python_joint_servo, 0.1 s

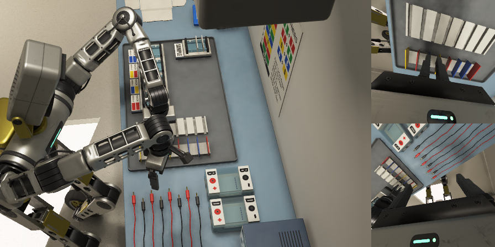R joints 137 1 -126 49 -35 100 -142, 490 -45 332, 0 0 -100, 0 -100 0, 110. L joints -46 132 45 117 -69 70 -13, 386 225 98, 0 1 -100, 92 39 0, 14. Torso joints 331. Base. Camera 748 -671 1559, -16 54 -83, 96 29 0
right.servo_j([2.389, 0.010, -2.194, 0.860, -0.606, 1.749, -2.475])
right.gripper.move(0.110)
left.servo_j([-0.810, 2.306, 0.784, 2.045, -1.198, 1.227, -0.222])
left.gripper.move(0.014)
torso.move(0.331)
base.move(0.000, 0.000, 0.000)

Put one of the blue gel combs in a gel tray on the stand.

left.servo_j([-0.883, 2.421, 0.820, 2.015, -1.194, 1.155, -0.146])
